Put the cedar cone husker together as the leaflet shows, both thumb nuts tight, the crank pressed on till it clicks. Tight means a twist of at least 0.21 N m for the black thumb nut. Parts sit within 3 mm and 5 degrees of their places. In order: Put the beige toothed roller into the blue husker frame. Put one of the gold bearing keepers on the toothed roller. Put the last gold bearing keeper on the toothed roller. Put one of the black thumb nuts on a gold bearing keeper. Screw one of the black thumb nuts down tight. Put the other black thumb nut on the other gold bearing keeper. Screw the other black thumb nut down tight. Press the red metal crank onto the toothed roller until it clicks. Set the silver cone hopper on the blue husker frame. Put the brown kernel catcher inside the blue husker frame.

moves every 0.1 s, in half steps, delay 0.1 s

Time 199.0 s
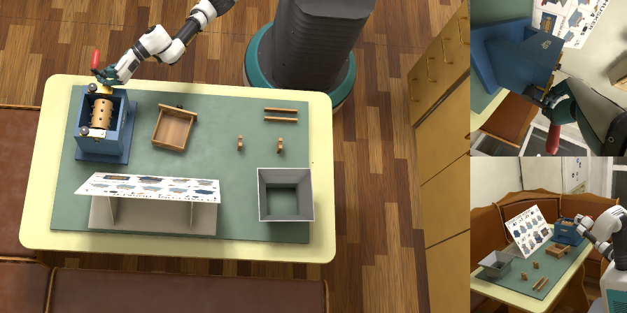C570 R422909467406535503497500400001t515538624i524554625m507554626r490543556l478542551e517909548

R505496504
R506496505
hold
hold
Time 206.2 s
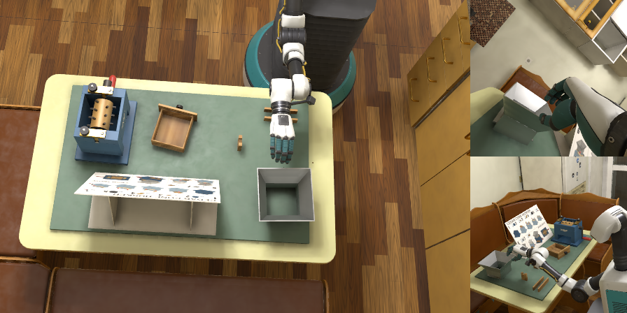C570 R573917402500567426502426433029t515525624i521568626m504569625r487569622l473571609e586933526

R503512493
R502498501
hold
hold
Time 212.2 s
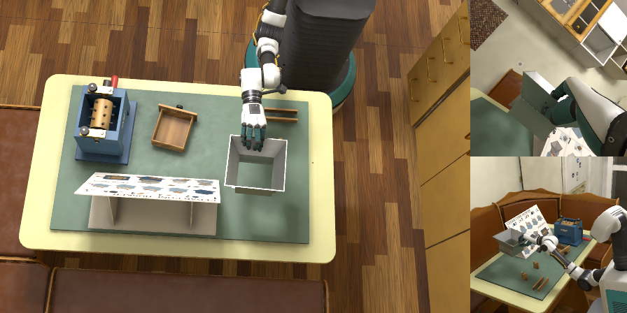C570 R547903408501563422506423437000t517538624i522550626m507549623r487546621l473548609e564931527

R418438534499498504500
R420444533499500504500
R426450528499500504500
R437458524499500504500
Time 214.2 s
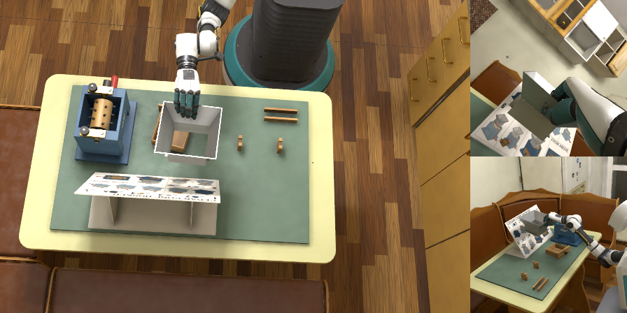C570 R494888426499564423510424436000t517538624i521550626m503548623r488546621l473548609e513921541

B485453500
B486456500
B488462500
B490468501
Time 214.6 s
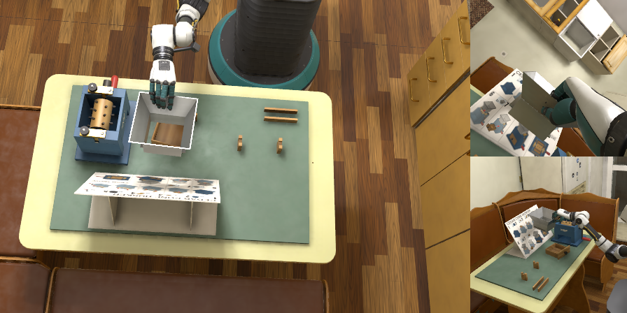C570 R474888434499564423510424436000t517538624i521550626m502548623r488546621l473548609e491921549

B492474501
B494482500
B497491500
hold
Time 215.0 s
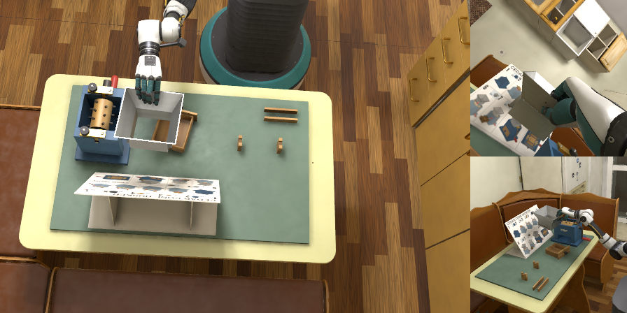C570 R467888436499564423510424436000t517538624i521550626m502548623r488546621l473548609e484921551

hold
hold
hold
R495492506
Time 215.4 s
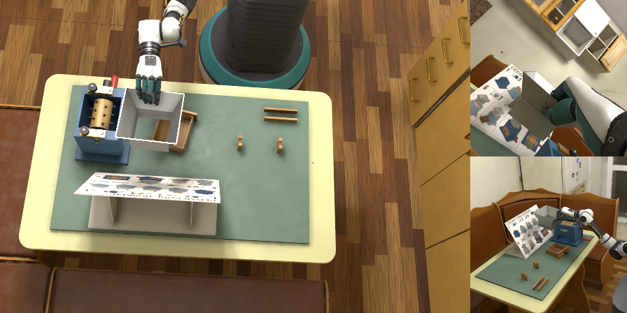C570 R467888436499564423510424436000t517538624i521550626m502548623r488546621l473548609e483921551

R474484513500500500500
R448474520504500501500t503546470m503491495r500496498
R423466528506500502500
R414462533506500502500
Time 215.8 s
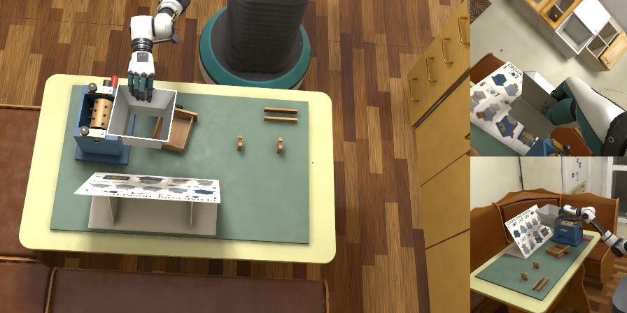C570 R460886438499566425510425434000t516538624i521550626m502548623r487546621l473548609e479918553

R406462540506500499500
R404462543506500499500
R401466549507500501500
R403470550507500501500
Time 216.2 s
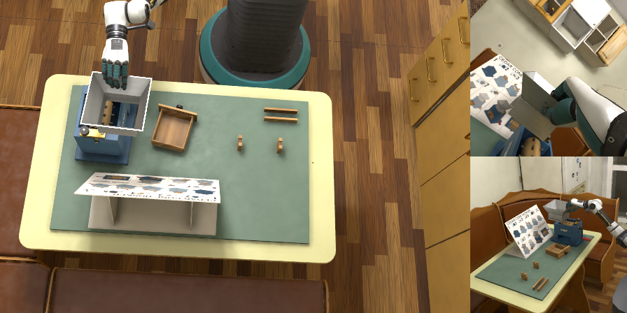C570 R440880446499570429510429430000t516538624i521550626m502548623r487546621l473548609e467908557

R413490548507498501500
R432510540506498499500
R460528524m503490494
R490532510500500500500
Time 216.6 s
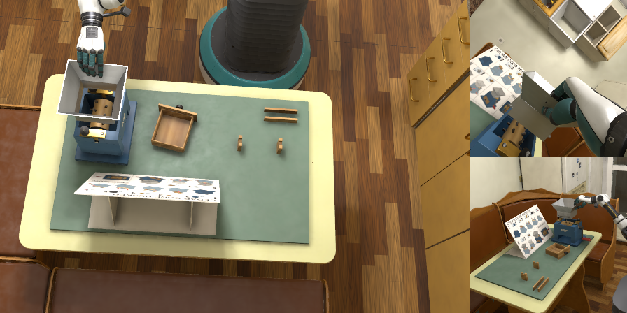C570 R424880454500574433511433426000t516538624i521550626m502548623r487546621l473548609e459898563

R503522503
hold
hold
hold
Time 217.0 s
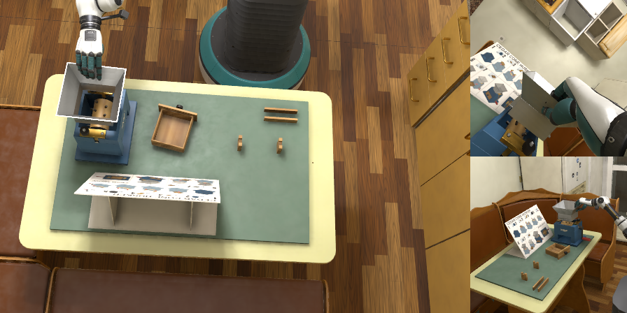C570 R423885454500574433511433426000t516538624i521550626m503548623r487546621l473548609e458900565

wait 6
Rt502546470r502495497
R505492504
hold
hold
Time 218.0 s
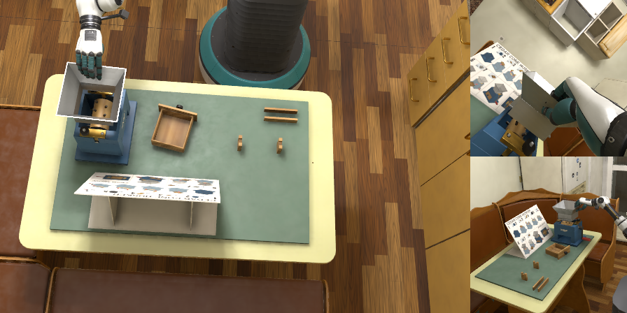C570 R423885455500574433511433426000t516538624i521550626m503548623r488546621l473548609e458900565

R505494504
hold
hold
R503496503
R503498503501500498500
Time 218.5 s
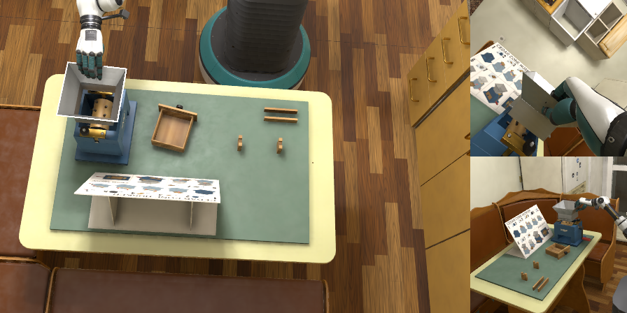C570 R423885455500574433511433426000t516538624i521550626m503548623r488546621l473548609e457900566

R504502501
R504502501500500497500
R504504501500500497500
R504504501500500497500
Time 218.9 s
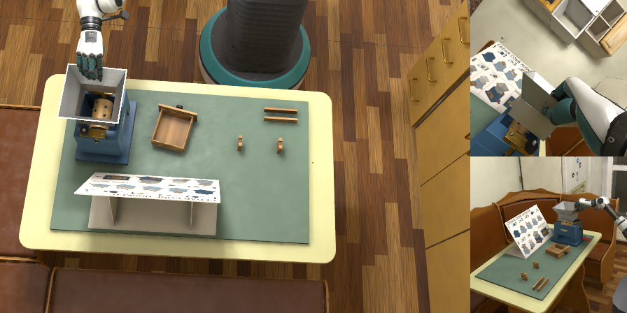C570 R423886454501575434510434425000t516538624i521550626m503548623r488546621l473548609e458900565

R503504500500500497500
R502504501501500496500
R502504501503500497500
R503504503503500497500
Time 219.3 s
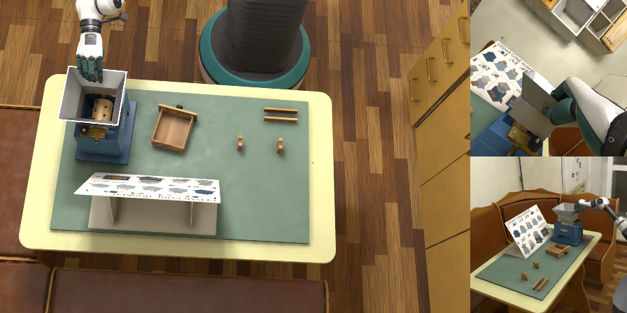C570 R423889454503576435508435424000t516538624i521550626m503548623r488546621l473548609e458900564

R503504503m502489493
R502502504
R502502504
R500502503m500491495r501496498
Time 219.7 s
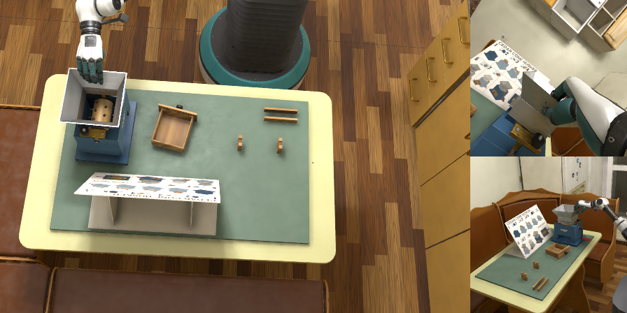C570 R423891454504577437507437423000t516538624i521550626m505548623r488546621l473548609e459900564

R502502501
R502502501
R503502503496500502500t502546470m502490493
R506504505493500505500
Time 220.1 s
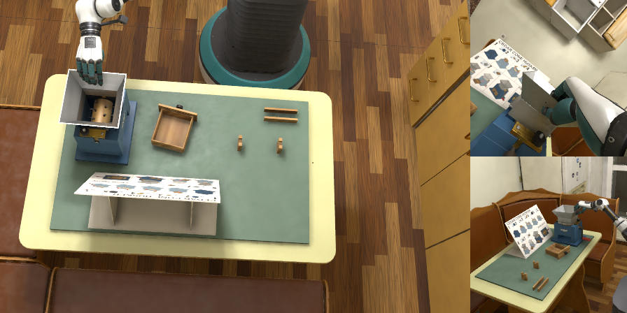C570 R423892453504577437507436423000t516538624i521550626m503548623r488546621l473548609e459901564

R508504506492500507500m502489492l500499500
R508504506492500507500m503488492
R507504508
R507506508496500505500m500491495
